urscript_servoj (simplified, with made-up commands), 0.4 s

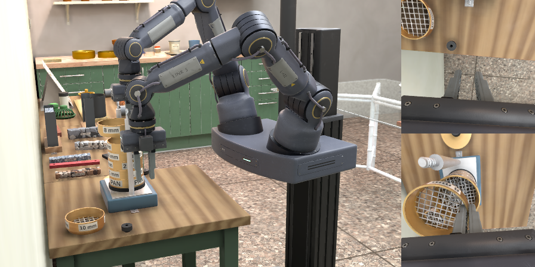R joints -43 40 -37 89 3 62 112, 493 -101 247, 1 0 -100, -98 20 -1, 3. L joints 3 50 21 77 -40 65 -70, 562 138 163, 0 0 -100, -98 21 0, 24. Torso joints 529. Base. Camera 1042 1254 589, -49 -84 -25, -86 51 -2
right: servoj([-0.7544, 0.6898, -0.6441, 1.5452, 0.0556, 1.0837, 1.9575])
right: rq_move(248)
left: servoj([0.0490, 0.8783, 0.3628, 1.3444, -0.6958, 1.1417, -1.2202])
left: rq_move(199)
set_torso([0.529])
set_base([0.000, 0.000, 0.0000])

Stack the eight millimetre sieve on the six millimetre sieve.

right: servoj([-0.8061, 0.6469, -0.6581, 1.6318, 0.0416, 1.0589, 1.9943])
right: rq_move(255)
left: servoj([0.0488, 0.8788, 0.3624, 1.3440, -0.6964, 1.1409, -1.2198])
set_base([0.000, 0.000, 0.0001])
